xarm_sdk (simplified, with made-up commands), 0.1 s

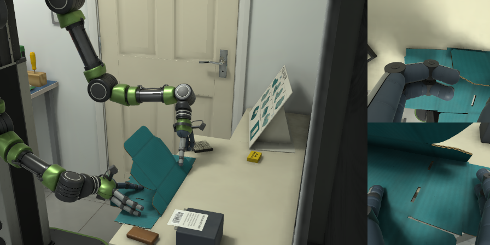R 524 -135 798, 87 32 -39, 37 -93 7, 126, tips 0 -76 145, 12 74 147, -12 74 147. L 595 188 814, 20 -1 -98, 1 -100 2, 63, tips 0 101 130, 12 21 106, -12 21 106. Base. Camera 1027 -1195 1563, -29 88 -39, 95 32 1
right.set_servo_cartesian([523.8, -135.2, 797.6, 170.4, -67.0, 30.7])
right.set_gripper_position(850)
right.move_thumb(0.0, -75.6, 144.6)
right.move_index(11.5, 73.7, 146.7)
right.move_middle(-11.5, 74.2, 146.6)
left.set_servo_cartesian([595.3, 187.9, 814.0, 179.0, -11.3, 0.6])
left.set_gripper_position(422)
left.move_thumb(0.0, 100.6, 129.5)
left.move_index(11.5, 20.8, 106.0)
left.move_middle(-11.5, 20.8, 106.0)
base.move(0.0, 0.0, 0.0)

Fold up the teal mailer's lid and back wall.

right.set_servo_cartesian([519.4, -134.8, 778.1, 171.5, -64.7, 30.2])
right.move_thumb(0.0, -75.6, 145.8)
right.move_middle(-11.5, 69.2, 147.6)
left.set_servo_cartesian([622.7, 219.6, 811.6, 179.8, -8.9, 0.5])
left.set_gripper_position(345)
left.move_thumb(0.0, 88.6, 138.5)
left.move_index(11.5, 20.7, 105.9)
left.move_middle(-11.5, 20.7, 105.9)
base.move(0.1, -0.1, 0.0)
